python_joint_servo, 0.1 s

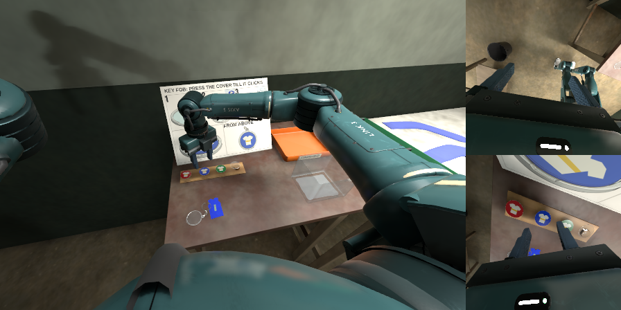R joints 90 19 -94 80 -90 86 -145, 513 -63 75, 0 0 -100, 43 -90 0, 52. L joints 101 -11 64 99 74 115 87, 354 455 301, 0 0 -100, 0 -100 0, 110. Torso joints 384. Base. Head -20 43. Camera 107 -29 468, 69 -25 -68, -34 -94 0
right.servo_j([1.564, 0.339, -1.645, 1.400, -1.566, 1.496, -2.530])
right.gripper.move(0.052)
left.servo_j([1.761, -0.197, 1.121, 1.721, 1.288, 2.012, 1.510])
left.gripper.move(0.110)
torso.move(0.384)
base.move(0.000, 0.000, 0.000)
head.move(-0.350, 0.749)

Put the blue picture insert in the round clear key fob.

right.servo_j([1.559, 0.338, -1.648, 1.393, -1.572, 1.490, -2.541])
